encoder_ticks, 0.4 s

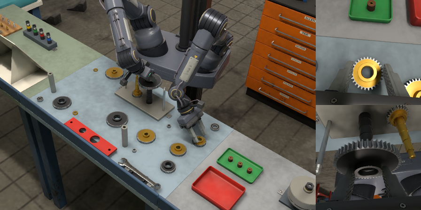R joints -14 47 13 87 -1 83 48, 364 -4 168, -60 15 -79, -24 -97 0, 46. L joints -10 49 -9 108 -77 52 -36, 474 299 41, 15 60 -79, 97 -24 0, 50. Torso joints 575. Base. Camera 1572 600 1246, -67 -31 -68, -44 90 3
1886,2583,2194,3041,2036,2996,2589,46,1935,2600,1942,3273,1168,2642,1643,50,575,0,0,2048

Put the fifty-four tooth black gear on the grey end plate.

1915,2652,2192,3058,2008,2916,2566,36,1938,2617,1938,3272,1156,2628,1663,50,576,0,0,2048
